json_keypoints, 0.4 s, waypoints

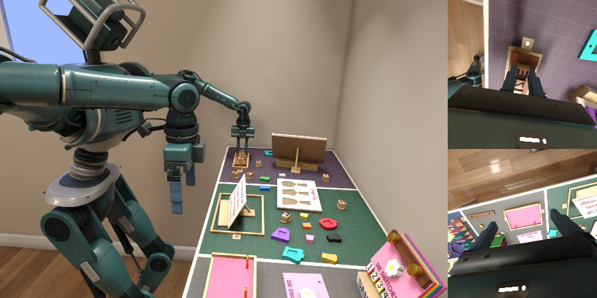R 376 -339 1051, 0 0 -100, 0 100 0, 110. L 458 493 845, -2 2 -100, 100 0 -2, 24. Base. Camera 523 -904 1364, -10 93 -34, 99 11 0
{"right": {"points": [376.3, -339.1, 1170.8, 376.3, -404.1, 1050.8, 376.4, -274.1, 1050.8]}, "left": {"points": [460.4, 490.4, 965.0, 480.3, 493.0, 844.7, 436.6, 492.8, 845.4]}, "base": [0.0, 0.0, 0.000]}

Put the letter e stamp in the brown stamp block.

{"right": {"points": [376.3, -339.1, 1170.8, 376.2, -404.1, 1050.8, 376.4, -274.1, 1050.7]}, "left": {"points": [460.5, 490.4, 964.7, 485.3, 492.9, 844.3, 431.7, 492.7, 845.2]}, "base": [0.1, -0.1, 0.000]}
